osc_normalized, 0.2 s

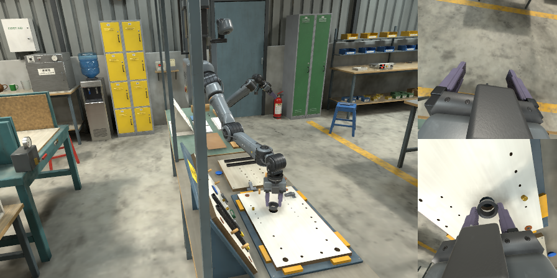R 215 -843 65, 0 0 -100, -96 27 0, 45. L 640 277 287, 69 7 -72, 2 -100 -7, 94. Base. Camera -220 -1851 821, 14 92 -37, 99 -16 -4

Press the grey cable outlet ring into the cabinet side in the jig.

[0.008, -0.004, -0.038, -0.013, -0.006, 0.001, 0.25, 0.000, 0.000, 0.000, 0.000, 0.000, 0.000, -1.00, 0.000, 0.000, 0.000]
